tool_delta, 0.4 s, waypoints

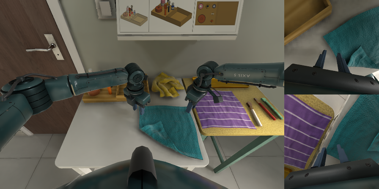R 234 488 386, -4 100 -5, -73 -6 -68, 34. L -17 485 373, 6 100 -1, 76 -5 -65, 34. Base. Head 0 46. Camera 538, 0 72 70, 100 0 0

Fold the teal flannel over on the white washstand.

R500500500500500500500 L514496505497496504500 B500500500 E500500
